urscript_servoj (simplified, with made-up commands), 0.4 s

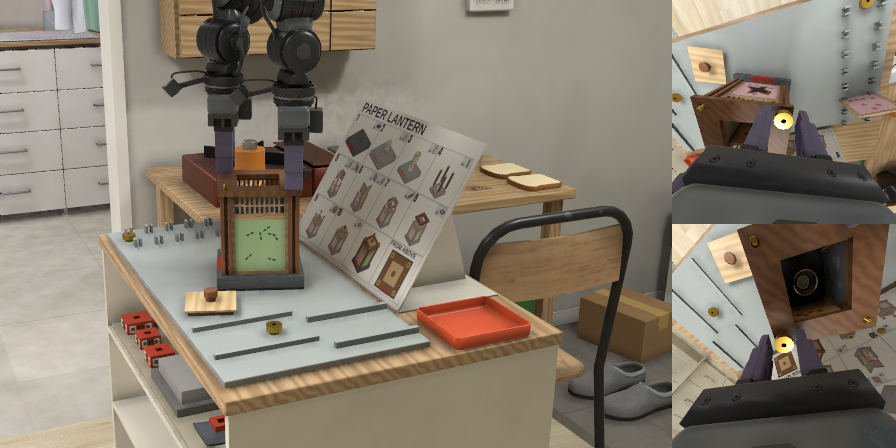R joints 91 2 -134 91 -46 0 -157, 411 -31 959, 0 0 -100, 40 92 0, 35. L joints 65 29 -101 106 -73 -27 141, 345 109 958, 0 0 -100, 40 91 0, 35. Torso joints 779. Base. Camera -182 -1397 1362, 42 85 -31, 90 -44 2
right: servoj([1.5812, 0.0305, -2.3416, 1.5959, -0.8007, -0.0065, -2.7414])
right: rq_move(161)
left: servoj([1.1342, 0.5038, -1.7647, 1.8455, -1.2736, -0.4731, 2.4625])
left: rq_move(161)
set_torso([0.779])
set_base([0.000, 0.000, 0.0000])

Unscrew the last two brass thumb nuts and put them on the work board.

right: servoj([1.5149, 0.0821, -2.2423, 1.5740, -0.8950, -0.0569, -2.4200])
left: servoj([1.1848, 0.4901, -1.8305, 1.8518, -1.2322, -0.4443, 2.1000])
